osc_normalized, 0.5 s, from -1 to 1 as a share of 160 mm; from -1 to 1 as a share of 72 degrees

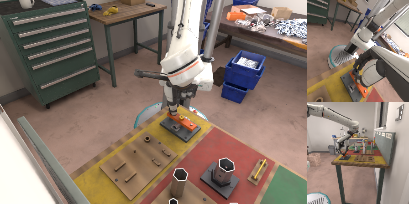R 545 -12 78, -1 -1 -100, -100 7 1, 23, tips 11 45 175, 36 87 178, 9 92 178, -14 59 81, -31 59 73. Base. Camera 1096 -1 556, -76 -12 -64, -17 99 2

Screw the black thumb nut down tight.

[-0.123, 0.076, 0.371, -0.084, -0.121, -0.001, 0.47, 0.054, -0.041, 0.005, -0.003, 0.055, 0.003, 0.001, 0.015, 0.001, 0.004, -0.010, 0.051, -0.001, -0.010, 0.035, 0.000, 0.000, 0.000]
